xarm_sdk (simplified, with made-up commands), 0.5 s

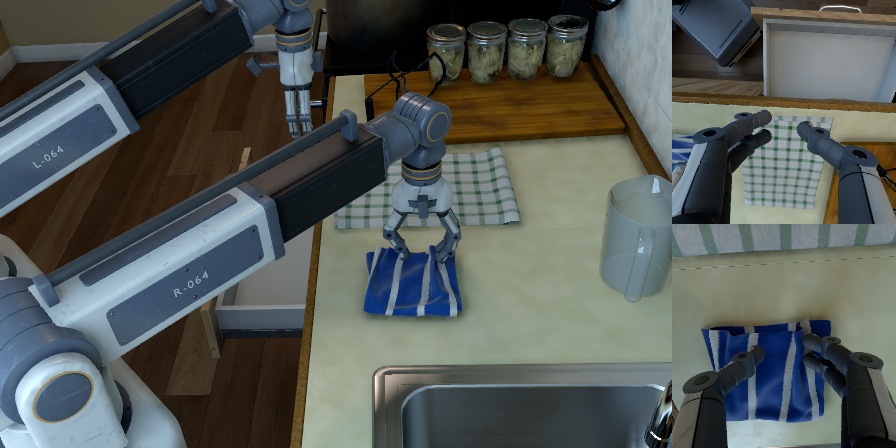R 637 -195 943, 1 -1 -100, 70 -71 2, 40, tips 0 -29 146, 12 28 147, -12 28 147. L 642 94 1068, 0 0 -100, 71 71 -1, 26, tips 0 23 145, 12 -21 147, -12 -21 146. Camera -27 -782 1693, 50 61 -61, 73 -67 -7
right.set_servo_cartesian([637.1, -194.8, 943.4, 178.9, 0.1, 44.7])
right.set_gripper_position(269)
right.move_thumb(0.0, -29.1, 145.6)
right.move_index(11.5, 27.7, 146.7)
right.move_middle(-11.5, 28.2, 146.7)
left.set_servo_cartesian([642.4, 93.9, 1068.1, -179.6, 0.0, 134.9])
left.set_gripper_position(178)
left.move_thumb(0.0, 22.6, 145.5)
left.move_index(11.5, -21.1, 146.6)
left.move_middle(-11.5, -20.8, 146.5)

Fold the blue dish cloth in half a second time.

right.set_servo_cartesian([637.0, -195.1, 938.7, 178.9, 0.1, 44.7])
right.set_gripper_position(272)
right.move_thumb(0.0, -29.5, 145.3)
right.move_index(11.5, 27.5, 146.1)
right.move_middle(-11.5, 28.3, 146.6)
left.set_servo_cartesian([642.5, 93.9, 1068.1, -179.6, 0.0, 134.9])
left.set_gripper_position(177)
left.move_thumb(0.0, 22.4, 145.4)
left.move_index(11.5, -20.8, 147.3)
left.move_middle(-11.5, -20.6, 146.4)
